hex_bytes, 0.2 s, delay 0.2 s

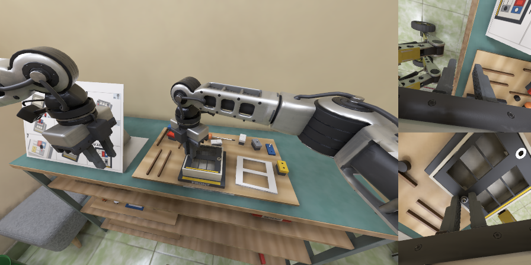R -30 327 313, 0 100 0, 76 0 -65, 15. L -239 259 228, -1 100 0, 18 0 98, 28. Base. Camera 1201, 0 61 79, 100 0 0

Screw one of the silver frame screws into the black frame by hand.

8008008007FF8013DDFFF800800800800800800BF0800800800
